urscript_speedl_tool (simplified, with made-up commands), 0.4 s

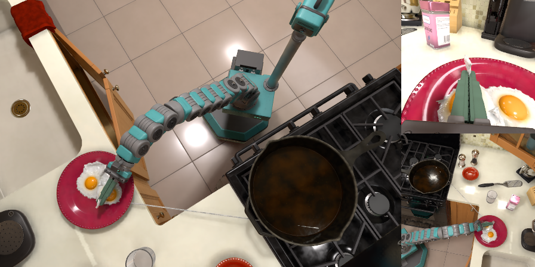R -347 1069 20, -51 24 -82, -85 0 53, 0. Camera 2110, 0 97 24, 100 0 0

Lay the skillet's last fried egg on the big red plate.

speedl(in_tool([0.000, -0.001, -0.001, 0.00, 0.01, 0.00]), a=5)
rq_move(116)
